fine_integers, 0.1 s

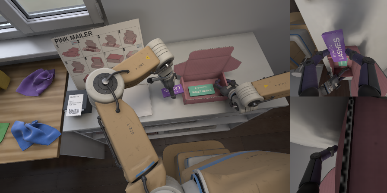R 488 -100 783, 80 -4 -60, -2 99 -10, 3, tips 0 -8 145, 0 12 144. L 434 174 863, -1 -26 -97, 100 -2 0, 40, tips 0 26 145, 0 -32 146. Base. Camera 108 282 1559, 40 4 -91, -9 -99 -8
48779,-10018,78346,-809,22102,-968,308,0,-814,14478,0,1154,14394,43432,17385,86289,21085,20600,-2841,4049,0,2559,14542,0,-3150,14629,0,0,0

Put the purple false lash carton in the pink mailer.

48858,-10038,77636,-737,21781,-1107,0,0,1091,13456,0,-1374,13073,43509,11850,86361,20980,20677,-2789,2607,0,1780,14326,0,-1915,14301,1,1,-1
